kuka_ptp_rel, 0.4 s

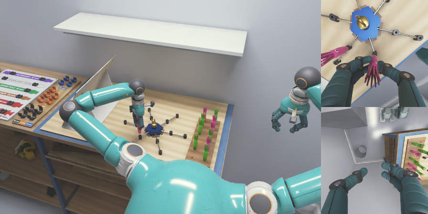R joints 167 92 -85 110 128 -115 -30, 358 -272 330, 16 1 -99, 0 100 1, 31, tips 0 -25 145, 12 24 147, -12 23 147. L joints 106 108 -62 125 -70 93 -93, 391 354 103, 2 2 -100, -73 -68 -2, 9, tips 0 14 144, 12 -13 146, -12 -12 146. Torso joints 370. Base. Camera -486 -124 975, 74 30 -60, 38 -92 0

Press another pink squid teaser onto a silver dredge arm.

R: GRIP(30.9)
L: PTP_REL {A1 -0.77, A2 -0.05, A3 -0.43, A4 0.40, A5 -0.56, A6 -1.03, A7 0.10}
L: GRIP(0.0)
